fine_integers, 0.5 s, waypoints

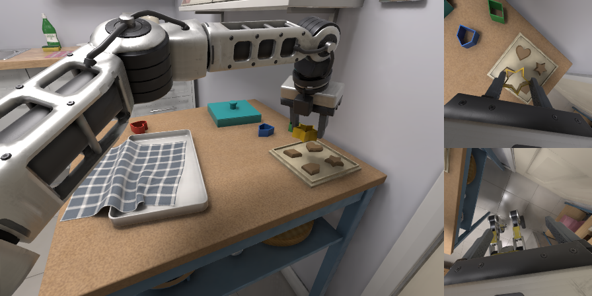R 349 -202 232, 0 0 -100, 0 -100 0, 110. L 626 79 97, 35 -8 -93, -20 -98 1, 51. Base. Head 28 31. Camera 120 42 327, 76 40 -52, 47 -88 0
34905,-20232,23183,31405,-1,4,11000,62645,7868,9679,30333,-3014,5578,5054,0,0,0,4845,5485

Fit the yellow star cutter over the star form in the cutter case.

34906,-20233,23186,31414,0,0,11000,64643,73,6686,29740,-5103,5887,4465,-5,-3,-2,4841,5486
